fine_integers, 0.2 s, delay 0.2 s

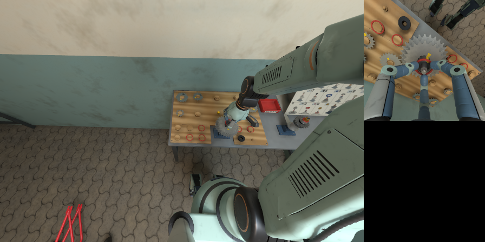R 335 -27 944, -1 0 -100, -10 99 0, 28, tips 0 -22 146, 20 11 146, -19 10 146. Base. Camera 36 212 1508, 46 2 -89, 4 -100 0
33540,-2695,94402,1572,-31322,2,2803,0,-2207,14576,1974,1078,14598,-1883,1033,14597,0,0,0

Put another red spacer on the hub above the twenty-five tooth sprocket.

33530,-2708,94193,1578,-31319,1,1316,0,-1900,14463,1409,844,14334,-1287,752,14365,3,12,0
